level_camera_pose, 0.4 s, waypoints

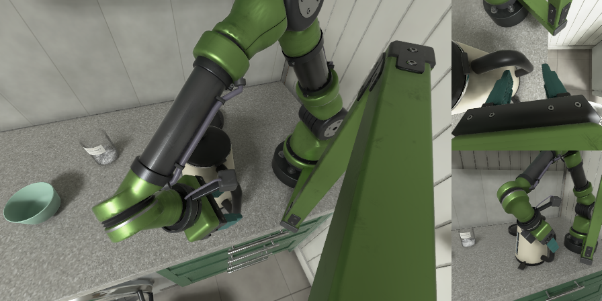R 0 392 170, 51 78 36, 49 8 -87, 55. Camera 540, 0 78 63, 100 0 0
R500598293551578536549508413055

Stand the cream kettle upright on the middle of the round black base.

R508609299557571541550509414015
